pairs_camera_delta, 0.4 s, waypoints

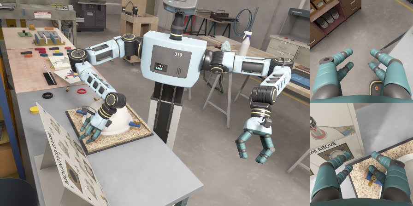R -308 142 965, -66 69 28, -18 -51 84, 44, tips 18 -30 131, 19 30 131, -19 25 130, -19 -29 131. L 328 183 736, -25 96 -13, -96 -23 15, 38, tips 18 27 131, 19 -27 131, -19 -27 131, -19 27 130. Base. Camera 712, 13 -86 -50

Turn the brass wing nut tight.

R: position x=+4 y=-8 z=+15 rotation rx=+0.1 ry=-0.1 rz=+0.1 grip=+1 thumb thumb_x=+0 thumb_y=+0 thumb_z=-1 index index_x=+0 index_y=+1 index_z=+0 middle middle_x=+0 middle_y=+6 middle_z=+2 ring ring_x=+0 ring_y=-1 ring_z=+0 | L: position x=+0 y=+0 z=+0 grip=-1 thumb thumb_x=+0 thumb_y=+0 thumb_z=+0 index index_x=+0 index_y=+0 index_z=+0 middle middle_x=+0 middle_y=+0 middle_z=+0 ring ring_x=+0 ring_y=+0 ring_z=+0 | base forward=+0 left=+0 turn_left=+0.0
